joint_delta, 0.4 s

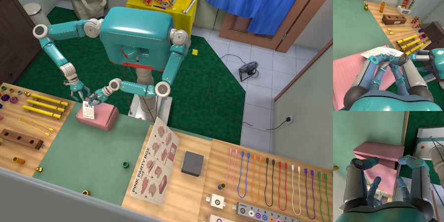R joints 29 84 -46 130 -114 57 108, 375 -326 124, 31 22 -92, -63 78 -3, 58, tips 0 -36 123, 36 0 123, 0 36 123, -35 0 123. L joints 63 3 -71 87 15 -47 -144, 435 -227 179, 50 -73 -47, 2 -53 85, 0, tips 0 6 123, 6 0 122, 0 -6 122, -6 0 123. Torso joints 476. Base. Camera 957 351 1253, -46 -8 -88, -19 98 1

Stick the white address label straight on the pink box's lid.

R452465479482419467511501t500500500i500500500m500500500r500500500 L500500500500500500500500t500484489i477501483m500521484r523501483 B500500500
